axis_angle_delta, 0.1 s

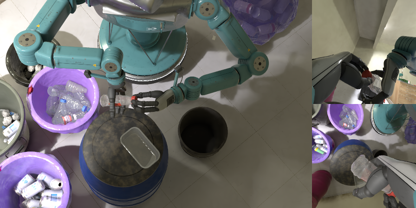R 598 -38 804, 87 8 -48, -49 21 -85, 60, tips 15 9 125, 21 85 125, 4 85 126. L 559 28 844, 5 -99 -12, -82 3 -56, 22, tips 17 -28 124, 24 -66 126, 6 -65 125. Camera 1076 81 2366, -32 1 -95, -11 99 5

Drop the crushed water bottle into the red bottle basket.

right position: 0.1 0.2 0.0; rotation: 0.91 -0.04 0.41 1.2; gripper: 5.9; thumb: 0.0 -0.1 0.0; index: 0.0 -0.3 0.0; middle: 0.0 -0.3 0.0
left position: 0.0 0.0 0.0; rotation: -0.85 -0.24 0.46 0.2; gripper: 0.7; thumb: 0.1 -1.8 -0.5; index: -0.2 0.9 -0.3; middle: 0.0 0.9 -0.3
